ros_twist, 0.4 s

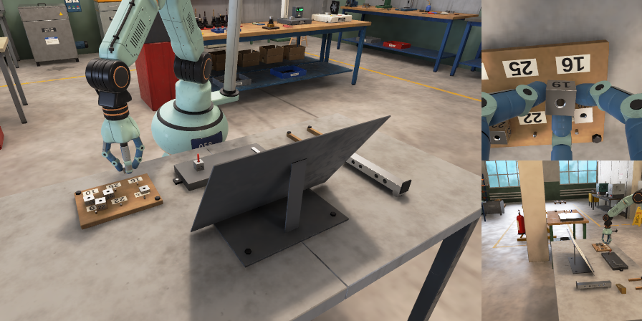R 307 -386 951, 0 0 -100, 63 77 0, 19, tips 0 -21 146, 15 10 146, -11 6 145. Base. Camera 1085 -549 1400, -71 49 -50, 57 82 0

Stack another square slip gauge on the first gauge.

twist: {linear: {x: 0.050, y: 0.178, z: 0.081}, angular: {x: -0.01, y: -0.01, z: 0.07}}
gripper: {position: 0.003}
thumb: {thumb_x: 0.000, thumb_y: 0.004, thumb_z: -0.001}
index: {index_x: -0.003, index_y: -0.003, index_z: -0.001}
middle: {middle_x: 0.005, middle_y: -0.003, middle_z: -0.003}
cmd_vel: {linear: {x: 0.000, y: 0.000}, angular: {z: 0.000}}
